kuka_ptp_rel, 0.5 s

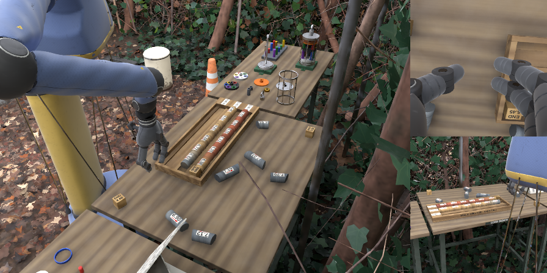R joints 76 80 -115 132 -61 -26 73, 378 -451 107, -2 1 -100, 47 88 0, 39, tips 0 -32 176, 15 30 178, -15 30 178. Torso joints 864. Base. Camera 605 -1410 953, -3 79 -61, 100 1 -4

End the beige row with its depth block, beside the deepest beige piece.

PTP_REL {A1 -5.49, A2 11.53, A3 1.58, A4 0.60, A5 7.19, A6 0.84, A7 41.21}
GRIP(38.5)
